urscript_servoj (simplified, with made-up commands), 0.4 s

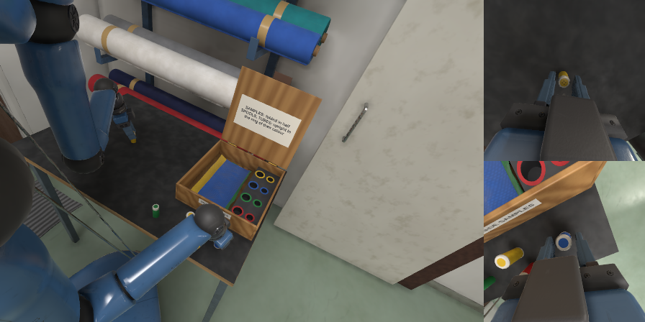R joints -23 -7 111 2 -82 -5, 437 -57 49, 33 18 -93, 48 -88 0, 42. L joints 79 -7 112 18 -102 -77, 206 515 49, 31 -1 -95, -3 -100 0, 35. Torso joints 715. Base. Camera 217 -378 753, 41 62 -67, 91 -35 22
right: servoj([-0.3991, -0.1301, 1.9460, 0.0332, -1.4320, -0.0949])
right: rq_move(140)
left: servoj([1.3840, -0.1266, 1.9622, 0.3160, -1.7770, -1.3385])
left: rq_move(160)
set_torso([0.715])
set_base([0.000, 0.000, 0.0000])

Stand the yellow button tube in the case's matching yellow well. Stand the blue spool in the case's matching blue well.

right: servoj([-0.3977, -0.1295, 1.9425, 0.0398, -1.4346, -0.0946])
right: rq_move(151)
left: servoj([1.3836, -0.1274, 1.9590, 0.3152, -1.7726, -1.3394])
left: rq_move(170)
set_base([0.000, 0.000, -0.0001])
